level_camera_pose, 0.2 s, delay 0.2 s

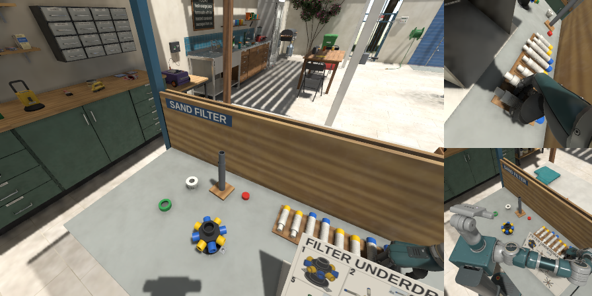R 539 650 198, 12 99 -7, -85 14 50, 27, tips 15 24 124, 24 69 125, 6 64 123, -10 40 66, -22 39 60. Base. Camera 684, 0 61 79, 100 0 0
R635663300512599493415514550027t500500500i500500500m500500500r500500500l500500500 B500500500

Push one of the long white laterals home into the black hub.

R635663300513599493414515550027t500504500i500496500m500505502l500500499
